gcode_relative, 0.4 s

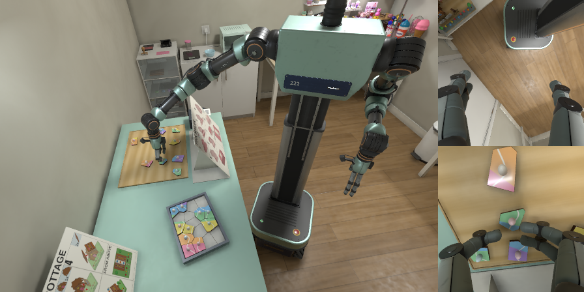R 300 -682 51, 0 0 -100, -92 -40 0, 26, tips 0 -23 130, 12 21 130, -12 21 130. L 172 241 86, 0 -3 -100, -100 7 0, 126, tips 0 75 145, 12 -74 147, -12 -74 147. Base. Camera 960 -30 930, -66 -30 -69, -37 93 -5

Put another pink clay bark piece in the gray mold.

T1 G91 G1 X-2.1 Y0.9 Z-11.6 A0.0 B0.0 C0.0 S22.5
T1 M100 (thumb) 0.0 4.2 -1.0
T1 M100 (index) 0.0 -3.1 0.1
T1 M100 (middle) 0.0 -3.1 0.1
T2 G91 G1 X0.4 Y0.8 Z-0.3
